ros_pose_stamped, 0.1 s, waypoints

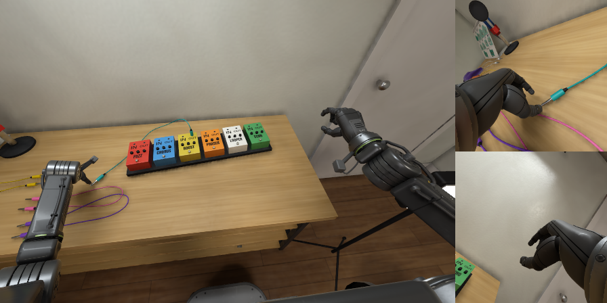R 501 -331 324, 79 7 -61, 61 6 79, 15, tips 13 20 104, 13 59 105, 5 36 62, -8 34 55, -18 33 50. L 568 506 50, 11 -2 -99, -57 -82 -5, 15, tips 13 -20 105, 13 -59 105, 5 -37 62, -9 -34 55, -18 -33 50. Base. Head -6 49. Camera 130 -9 657, 65 -7 -76, -11 -99 0
right_pose: {position: {x: 0.5012, y: -0.3311, z: 0.3244}, orientation: {x: 0.603, y: 0.664, z: 0.326, w: 0.297}}
right_gripper: {position: 0.0154}
right_thumb: {thumb_x: 0.0128, thumb_y: 0.0196, thumb_z: 0.1042}
right_index: {index_x: 0.0129, index_y: 0.0591, index_z: 0.1052}
right_middle: {middle_x: 0.0054, middle_y: 0.0362, middle_z: 0.0620}
right_ring: {ring_x: -0.0082, ring_y: 0.0336, ring_z: 0.0554}
right_little: {little_x: -0.0179, little_y: 0.0328, little_z: 0.0501}
left_pose: {position: {x: 0.5680, y: 0.5061, z: 0.0503}, orientation: {x: -0.952, y: 0.299, z: -0.057, w: 0.009}}
left_gripper: {position: 0.0151}
left_thumb: {thumb_x: 0.0129, thumb_y: -0.0200, thumb_z: 0.1047}
left_index: {index_x: 0.0132, index_y: -0.0587, index_z: 0.1052}
left_middle: {middle_x: 0.0050, middle_y: -0.0367, middle_z: 0.0624}
left_ring: {ring_x: -0.0086, ring_y: -0.0342, ring_z: 0.0552}
left_little: {little_x: -0.0180, little_y: -0.0329, little_z: 0.0500}
base: {forward: 0.0000, left: 0.0000, turn_left: 0.000}
head: {pan: -0.112, tilt: 0.855}

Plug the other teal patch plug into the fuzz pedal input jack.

right_pose: {position: {x: 0.5011, y: -0.3312, z: 0.3239}, orientation: {x: 0.603, y: 0.664, z: 0.326, w: 0.297}}
right_gripper: {position: 0.0153}
right_index: {index_x: 0.0128, index_y: 0.0589, index_z: 0.1051}
right_middle: {middle_x: 0.0054, middle_y: 0.0357, middle_z: 0.0619}
right_ring: {ring_x: -0.0082, ring_y: 0.0333, ring_z: 0.0556}
right_little: {little_x: -0.0177, little_y: 0.0328, little_z: 0.0502}
left_pose: {position: {x: 0.5680, y: 0.5058, z: 0.0476}, orientation: {x: -0.953, y: 0.299, z: -0.057, w: 0.010}}
left_gripper: {position: 0.0150}
left_thumb: {thumb_x: 0.0130, thumb_y: -0.0202, thumb_z: 0.1047}
left_index: {index_x: 0.0122, index_y: -0.0586, index_z: 0.1056}
left_middle: {middle_x: 0.0050, middle_y: -0.0362, middle_z: 0.0627}
left_ring: {ring_x: -0.0086, ring_y: -0.0343, ring_z: 0.0551}
left_little: {little_x: -0.0180, little_y: -0.0327, little_z: 0.0498}
base: {forward: 0.0000, left: -0.0006, turn_left: 0.000}
head: {pan: -0.114, tilt: 0.854}
